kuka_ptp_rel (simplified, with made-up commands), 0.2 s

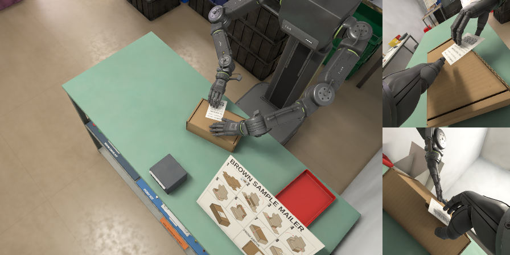R joints 34 40 -59 105 -15 -30 67, 579 -78 878, 58 28 -77, 69 34 64, 40, tips 12 13 104, 18 65 105, 3 66 105, -10 66 102, -23 68 92. L joints 70 13 -65 41 91 -67 -44, 642 62 874, -16 -1 -99, -43 90 6, 25, tips 47 -87 63, 22 -118 85, 4 -130 83, -14 -122 81, -34 -104 70. Torso joints 714. Base. Camera 1260 352 2084, -37 -31 -88, -70 71 4

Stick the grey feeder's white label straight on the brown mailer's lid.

R: PTP_REL {A1 -0.58, A2 -0.50, A3 -0.18, A4 -1.43, A5 -1.88, A6 1.20, A7 1.41}
R: GRIP(38.7)
R: SET_thumb({thumb_x 0.0, thumb_y 1.0, thumb_z 0.3})
L: PTP_REL {A1 0.02, A2 -0.22, A3 0.02, A4 -0.48, A5 0.05, A6 0.01, A7 -0.28}
L: GRIP(23.7)
L: SET_index({index_x -0.1, index_y -1.4, index_z -1.5})
L: SET_middle({middle_x 0.1, middle_y 0.4, middle_z 1.2})
